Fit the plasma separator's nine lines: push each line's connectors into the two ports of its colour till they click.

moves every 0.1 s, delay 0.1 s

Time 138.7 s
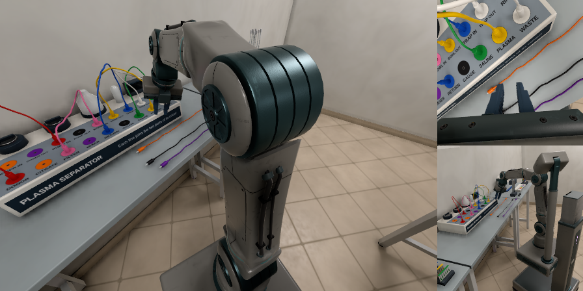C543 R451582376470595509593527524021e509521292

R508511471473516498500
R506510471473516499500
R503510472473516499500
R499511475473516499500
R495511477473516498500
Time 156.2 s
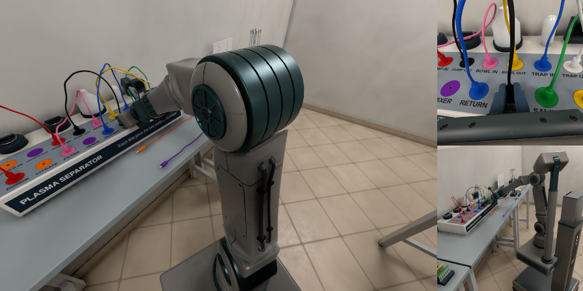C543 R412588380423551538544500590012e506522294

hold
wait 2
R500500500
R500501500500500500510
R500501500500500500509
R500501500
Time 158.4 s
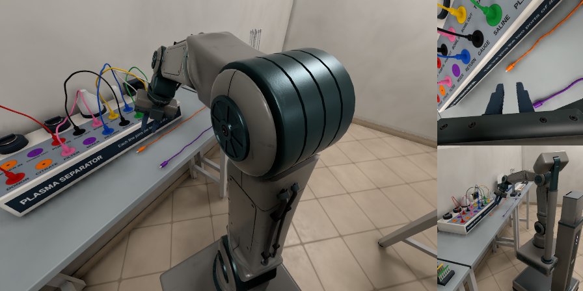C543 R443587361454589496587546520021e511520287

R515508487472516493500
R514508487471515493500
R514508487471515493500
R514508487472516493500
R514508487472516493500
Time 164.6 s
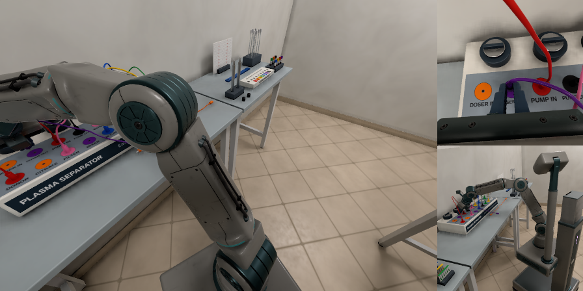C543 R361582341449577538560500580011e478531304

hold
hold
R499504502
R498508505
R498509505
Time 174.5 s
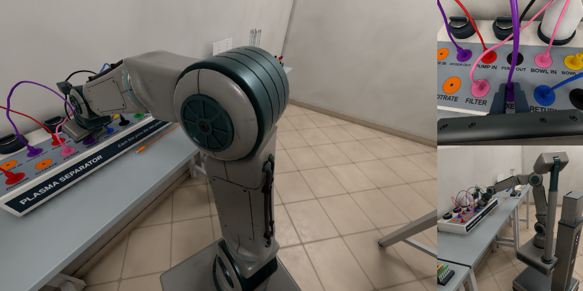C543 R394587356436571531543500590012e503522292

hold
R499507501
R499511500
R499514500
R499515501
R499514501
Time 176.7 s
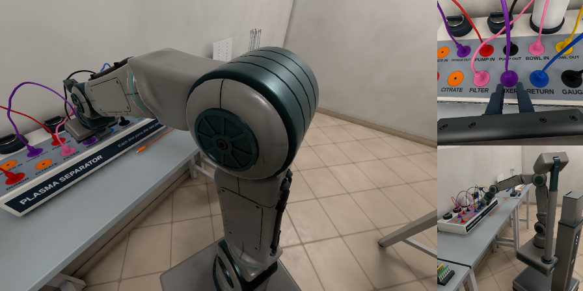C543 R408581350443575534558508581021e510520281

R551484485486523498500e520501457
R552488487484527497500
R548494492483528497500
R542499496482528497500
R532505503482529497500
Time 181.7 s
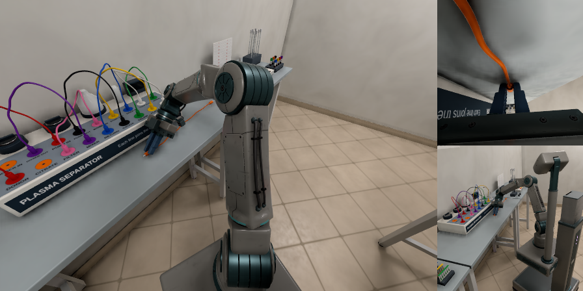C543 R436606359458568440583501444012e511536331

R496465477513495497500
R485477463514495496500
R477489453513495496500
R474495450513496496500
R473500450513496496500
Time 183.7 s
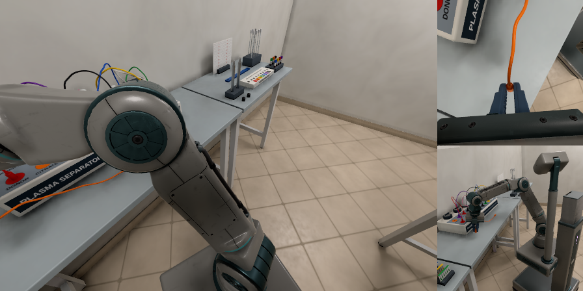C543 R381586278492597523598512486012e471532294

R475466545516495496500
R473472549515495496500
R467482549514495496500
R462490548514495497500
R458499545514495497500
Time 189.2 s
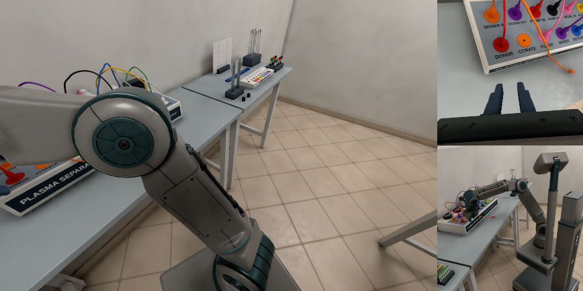C543 R388580301492586551567467567024e478529295

R547507528495479486500
R544507532495480486500
R541507535496479486500
R537508539496479486500
R533508543496479486500
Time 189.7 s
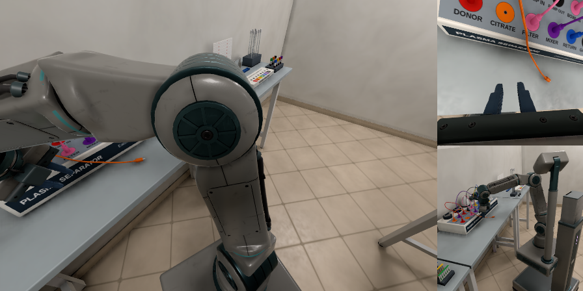C543 R412585320498591540525461589024e499522289

R529508547496479486500
R526508548496479487500
R524508549497479487500
R521511547497479487500
R518516543497479487500
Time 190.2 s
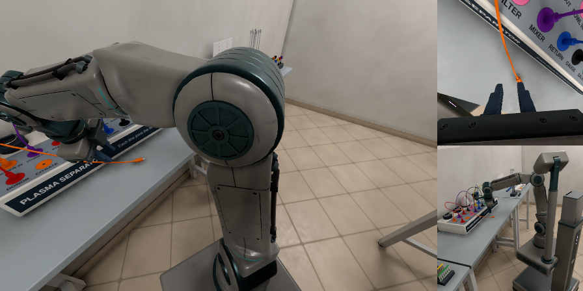C543 R424589341505594535486466593024e503522292

R513526529497481488500
R507531514497484489500
R502523504498490493500
R501509501
hold
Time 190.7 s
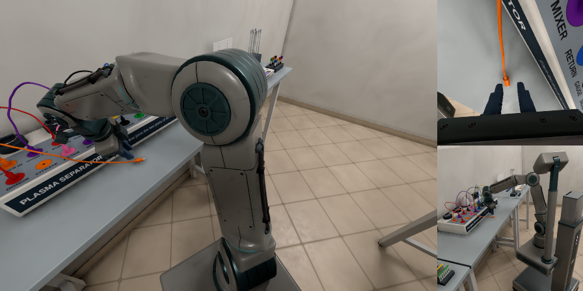C543 R428600349512594532461475588024e500523300

hold
R500502501499494498506
R502504501497487495500
R503505502496483494500
R503506502496483494500
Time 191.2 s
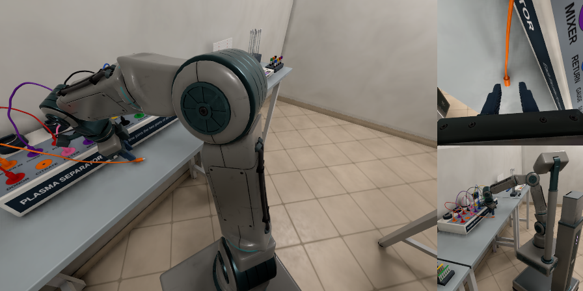C543 R428601350512594531447480582030e501524301

R503510502497486495500
R504514503497490496500
R504516504
R504516504500498500500e501503509
R502515502e500502507
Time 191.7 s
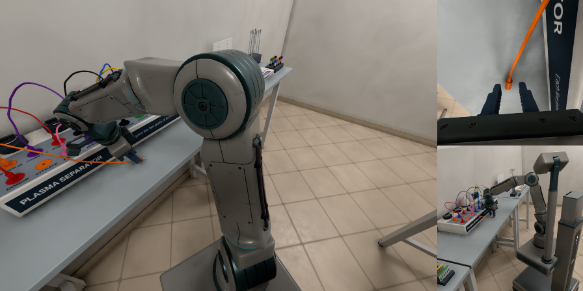C543 R430607351513595529434486574030e500525304

R502512501500500500500
R500507500
hold
hold
R500501500
R500500500500500500470
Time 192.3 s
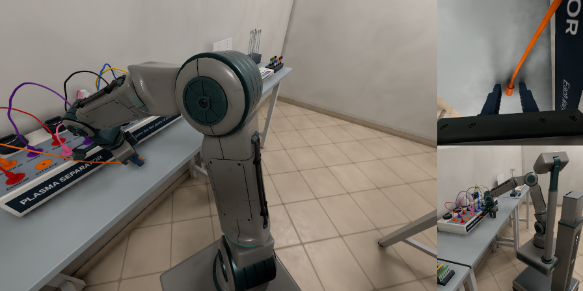C543 R430610352513595529434487574030e500525306

hold
R500500501
hold
R500497500500502502500
R496484498501508508500
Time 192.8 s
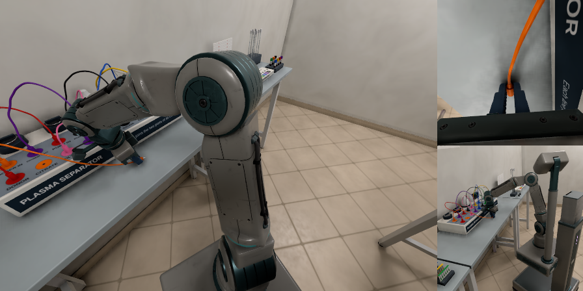C543 R430610352513595529434487574012e500525305

R491471494501515516500
R482469487501519521500
R476475483501521523500
R472481480501521523500
R471484478501521523500
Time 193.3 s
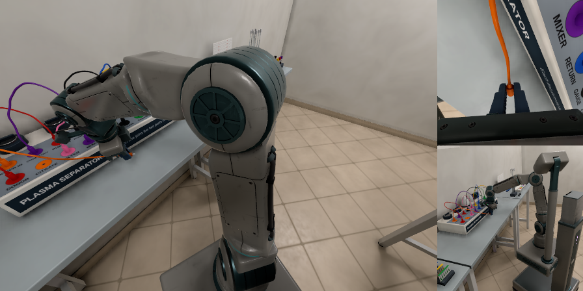C543 R421597345489594531470467589012e505521291

R470485477501520523500
R470485478501520523500
R471484478501521523500
R471484478501521523500
R471484478501521523500
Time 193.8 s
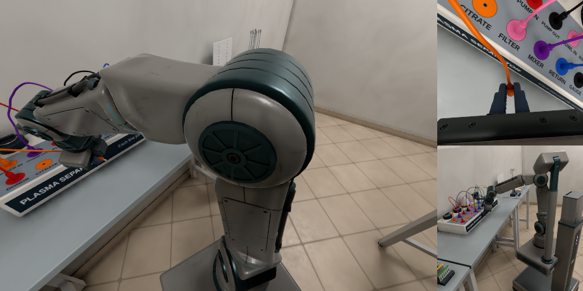C543 R406590334465584542518462591012e507520281

R472484479501521523500
R472485479500521523500
R472485479500521523500
R472485481500521523500
R472486485501521523500
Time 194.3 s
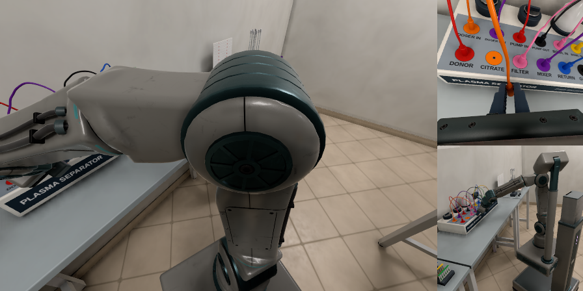C543 R393582324454568557558474577012e503521285

R471491496501521522500
R470497508501519520500
R472505522501515516500
R478509528501510511500e471514526
R488508521501505506500
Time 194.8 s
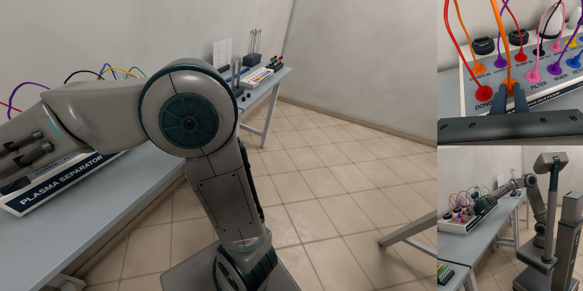C543 R377581329455550574585498553012e487527300

hold
R500499500500500501500
hold
hold
R501500500
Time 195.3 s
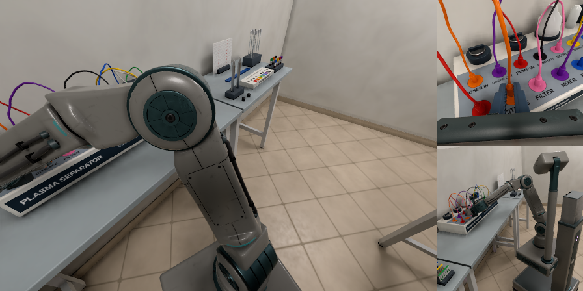C543 R376582331455549575585500552012e485528301

R500500501
R499503503
R497506505
R498507504
R499506502
R500506500
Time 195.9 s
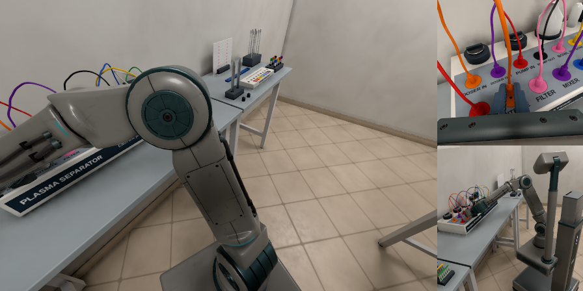C543 R375584332455549575586500552012e484528303

R500507500
hold
R501504501
hold
hold
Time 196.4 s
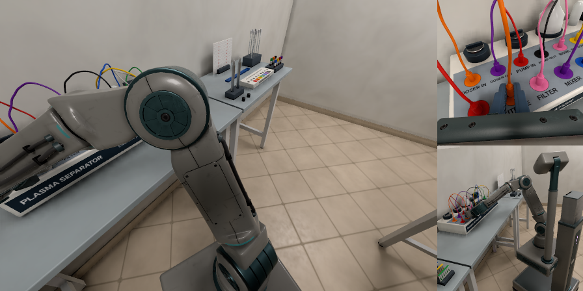C543 R375585332454548575585500552012e484528303

R500507501
R499510501
R499514502
R499516502
R499516502
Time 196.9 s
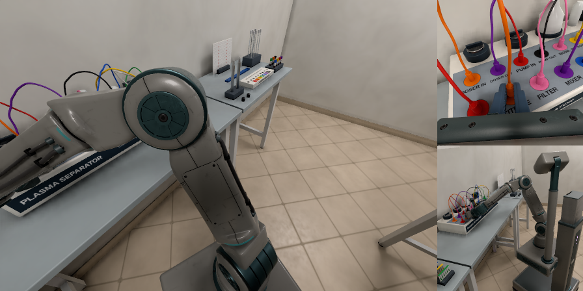C543 R375586332454546576585501552012e482529303

R499514502
R499506502
R500502501
R500499501
R500498501
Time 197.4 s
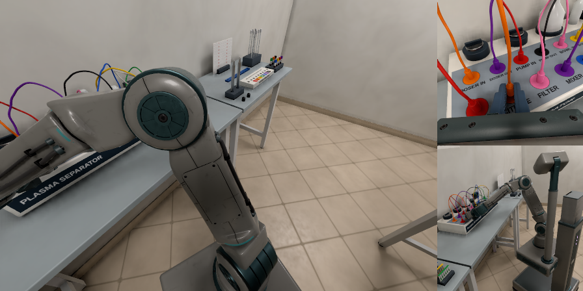C543 R375587332454548575585500552012e483529303

hold
hold
R500499501
R500501500500500500510
R500501500500500500509
R501500497
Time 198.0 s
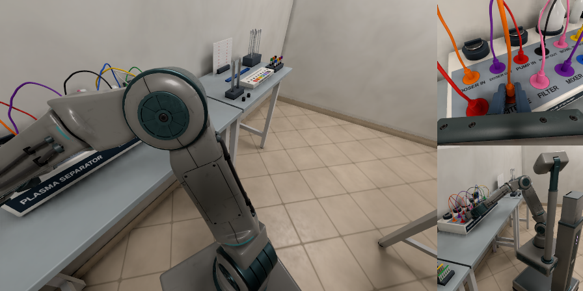C543 R375587332455549575585500552022e483529303

R509491486
R518481473
R525474467500499500500
R527473471499498499539
R531473485497497497500
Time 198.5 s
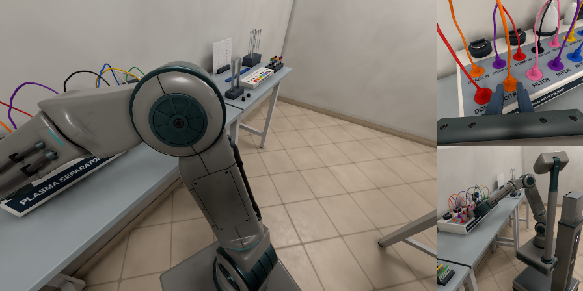C543 R384578321454549574585500553021e494523292

R535474497496495496500
R537476509495494495500
R536477514495493495500
R535476518494493495500
R535476519494492495500
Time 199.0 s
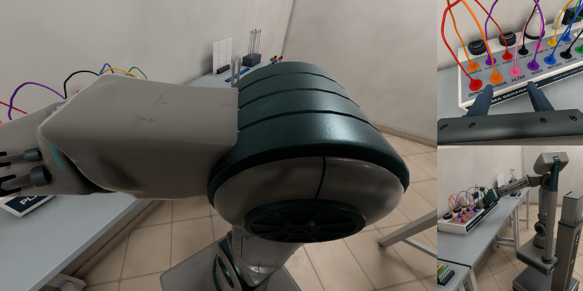C543 R400567323451558566579498561060e516521266

R536477520494492495500
R536478520494492494500
R536478519494493494500
R536478519494493494500
R537478519494493494500
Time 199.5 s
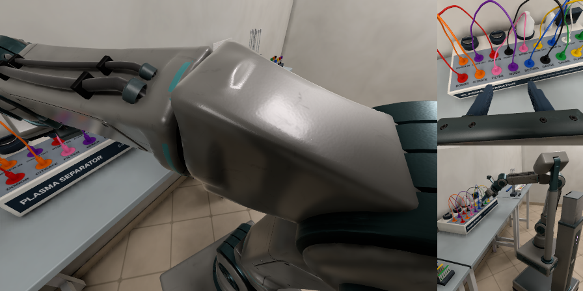C543 R421554334449570550570499572060e528522263

R537478520495492494500
R537478520495492494500
R534480518495493495500
R522487512496496497500
hold
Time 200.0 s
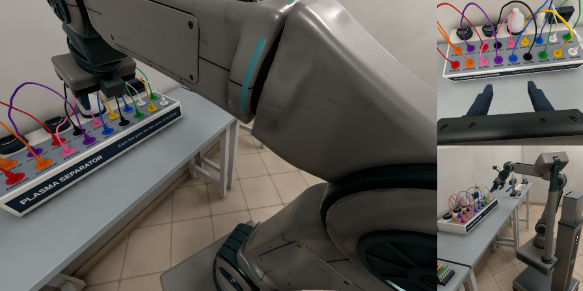C543 R437545342450578538560500580060e531522266

R501500500500500499500
hold
R500500500
hold
hold
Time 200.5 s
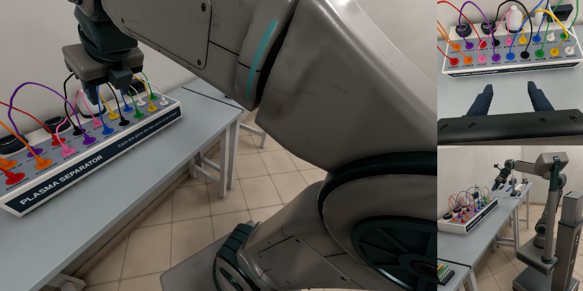C543 R438544342451579537560500580060e531522266

hold
hold
hold
hold
hold
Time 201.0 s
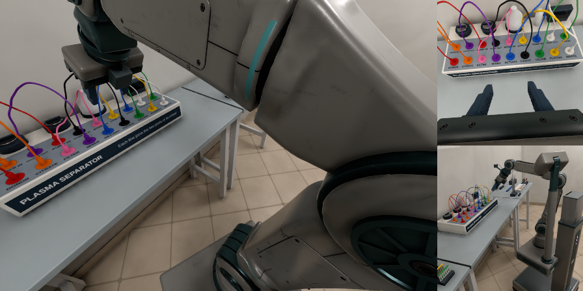C543 R438544342451579537560500580060e531522266

done
